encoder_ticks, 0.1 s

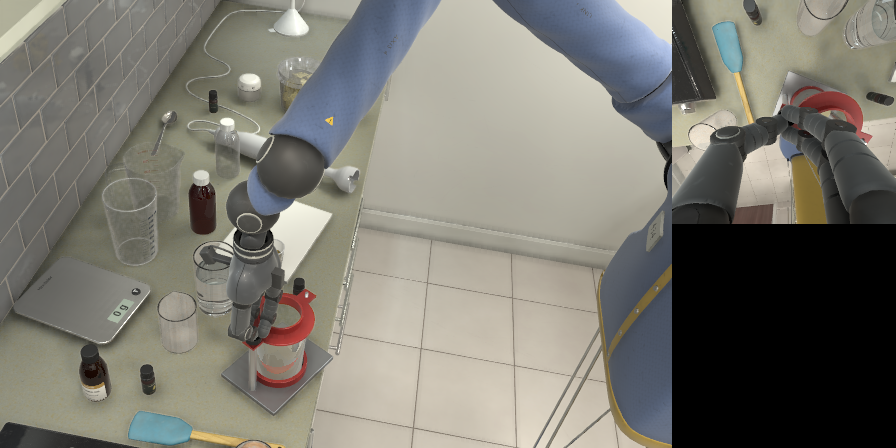R joints 124 -2 -132 94 -45 31 -74, 759 129 1091, 0 -1 -100, -19 -98 1, 0, tips 0 -6 175, 15 6 177, -15 7 177. Torso joints 773. Base. Camera 559 892 2022, 8 -75 -66, -98 -18 8
3463,2030,546,3120,1533,2406,1211,0,0,-6,175,15,6,177,-15,7,177,773,0,0,2048

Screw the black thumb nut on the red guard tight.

3424,2056,601,3109,1457,2379,1463,0,0,-1,173,15,3,176,-15,5,176,773,0,0,2048
